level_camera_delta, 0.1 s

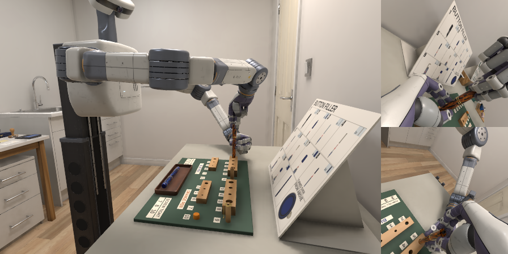R 170 157 837, -4 100 -1, -14 0 99, 7, tips 14 33 124, 24 58 125, 6 53 124, -10 40 59, -21 40 54. L 171 233 842, -58 -1 -81, -81 -8 58, 9, tips 15 -34 124, 24 -57 126, 5 -58 125, -10 -43 56, -22 -41 51. Base. Camera 1121, -1 18 98, 100 3 0

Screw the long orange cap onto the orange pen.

R499499501500551500493t502509497i499493498m500497499r500501498l500500498 L500500500500500500491t504477491i497513495m500512494r500500500l500500500 B500500500
